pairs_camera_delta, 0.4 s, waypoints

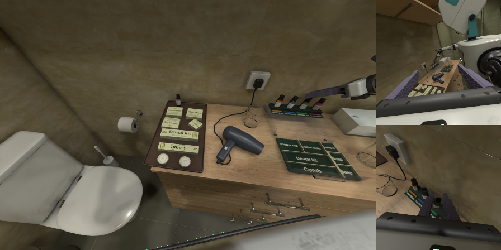R 576 -142 599, -30 -2 95, 91 -31 28, 30. L -282 32 115, 94 -21 28, 34 75 -56, 128. Base. Camera 489, 0 -67 -74

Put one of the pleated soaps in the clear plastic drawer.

R: position x=-128 y=+0 z=-39 rotation rx=-2.2 ry=+1.2 rz=-0.2 | L: position x=+0 y=+0 z=+0 | base forward=+0 left=+0 turn_left=+0.0
